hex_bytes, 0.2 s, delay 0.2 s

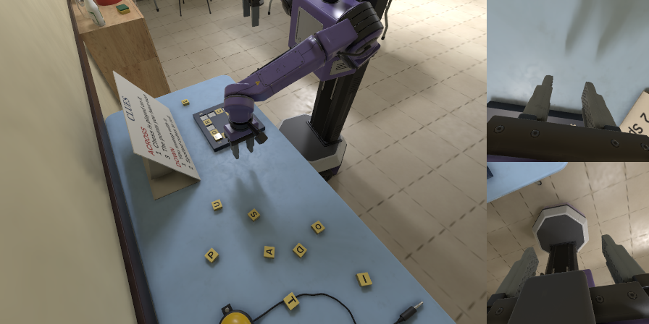R 9 427 1070, 0 100 0, -33 0 94, 94. L -33 599 495, -1 100 0, -87 -1 -49, 43. Base. Camera 673, -4 80 60, 100 5 0

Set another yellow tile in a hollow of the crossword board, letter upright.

800800800800800800000AAC77D8028008017ED8B9800800800
